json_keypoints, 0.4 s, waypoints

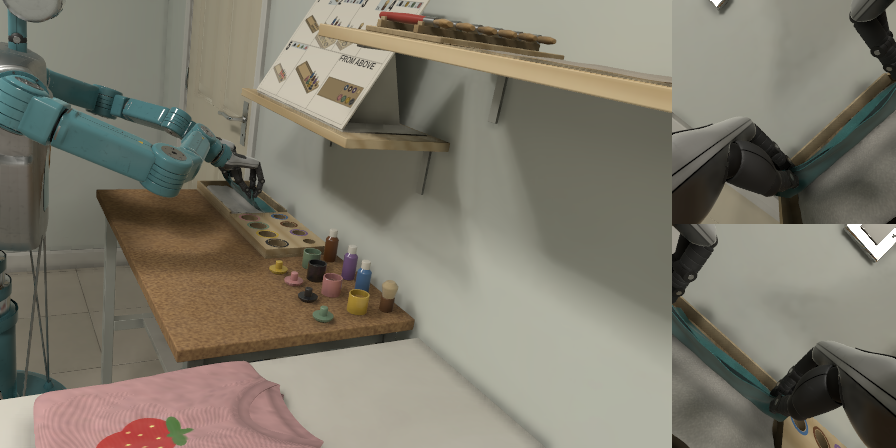R 671 -59 69, 36 0 -93, 93 0 36, 0, tips 13 38 125, 20 49 125, 4 49 126. L 670 129 69, 36 0 -93, -93 0 -36, 0, tips 14 -39 125, 19 -51 126, 3 -47 126. Base. Camera 28 -1596 563, 49 81 -32, 87 -47 15
{"right": {"points": [627.1, -59.4, 181.3, 661.2, -59.2, 65.8, 679.8, -59.1, 73.0], "thumb": [13.0, 38.1, 125.3], "index": [20.4, 48.9, 125.2], "middle": [4.5, 48.9, 126.0]}, "left": {"points": [626.7, 129.0, 181.0, 660.8, 129.0, 65.5, 679.5, 129.0, 72.7], "thumb": [14.3, -38.9, 125.1], "index": [19.4, -50.6, 125.6], "middle": [3.0, -47.1, 125.6]}, "base": [0.0, 0.0, 0.000]}

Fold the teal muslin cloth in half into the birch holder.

{"right": {"points": [610.5, -59.0, 169.6, 637.1, -58.9, 52.1, 656.2, -58.8, 58.2], "thumb": [16.7, 58.3, 118.3], "index": [19.4, 36.0, 120.0], "middle": [4.7, 41.5, 122.9]}, "left": {"points": [610.1, 129.5, 169.9, 636.3, 129.0, 52.4, 655.4, 129.0, 58.3], "thumb": [17.0, -57.7, 118.4], "index": [19.4, -37.4, 120.7], "middle": [4.3, -41.6, 122.4]}}
